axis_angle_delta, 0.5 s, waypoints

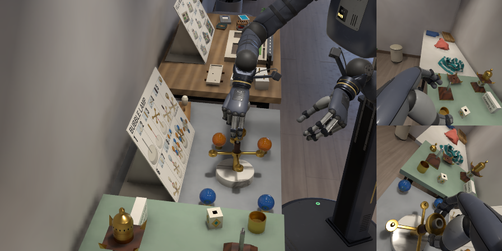R 533 83 988, 1 0 -100, 62 79 0, 40, tips 16 19 124, 24 74 125, 7 74 125, -10 43 56, -22 42 51. L 476 342 1150, 75 -21 -63, -30 -95 -4, 64, tips 15 -7 125, 24 -86 125, 6 -86 125, -10 -40 66, -21 -39 60. Camera 1175 1264 1864, -31 -78 -54, -93 36 2

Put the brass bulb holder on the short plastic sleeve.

right position: 0.1 0.0 -1.2; gripper: 2.5; thumb: 0.2 2.2 -0.5; index: -0.2 -1.1 -0.2; middle: 0.0 -1.1 -0.3; ring: 0.0 0.0 0.0; little: 0.0 0.0 0.0
left position: 0.0 0.0 0.0; gripper: 6.4; thumb: 0.0 0.0 0.0; index: 0.0 0.0 0.0; middle: 0.0 0.0 0.0; ring: 0.0 0.0 0.0; little: 0.0 0.0 0.0
